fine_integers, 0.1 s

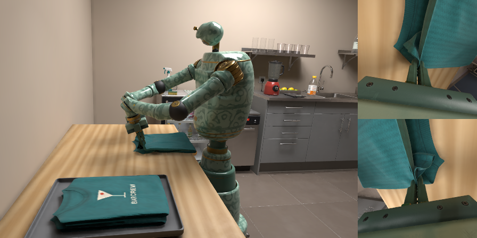R 460 -93 57, -35 0 -93, 93 -1 -35, 4. L 460 115 61, -34 0 -94, -94 0 34, 5. Base. Camera 548 1451 523, -20 -95 -24, -98 19 5
45975,-9329,5722,-20307,-20186,3736,385,45998,11464,6123,20323,-20301,-3592,452,0,0,0

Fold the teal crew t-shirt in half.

46264,-9328,4200,-19955,-19845,4294,0,46270,11502,4549,19956,-19949,-4136,0,1,0,0
